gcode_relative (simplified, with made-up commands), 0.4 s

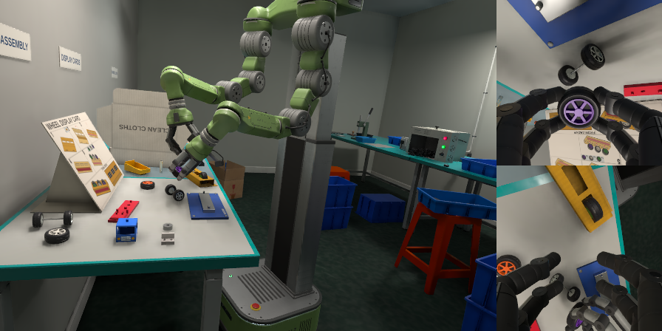R 469 34 949, -19 16 -97, -84 49 25, 40, tips 19 -28 147, 18 28 146, -18 28 146, -18 -28 147. L 526 151 898, 41 -48 -78, 69 72 -8, 30, tips 19 23 145, 18 -23 145, -18 -22 145, -18 22 145. Base. Camera 828 1107 1159, -49 -84 -22, -87 49 9

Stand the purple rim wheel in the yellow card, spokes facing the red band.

T1 G91 G1 X29.9 Y27.4 Z5.4 A1.9 B6.8 C-15.7 S39.9
T2 G91 G1 X-31.3 Y-55.7 Z16.1 A-15.2 B-19.2 C-2.4 S14.7
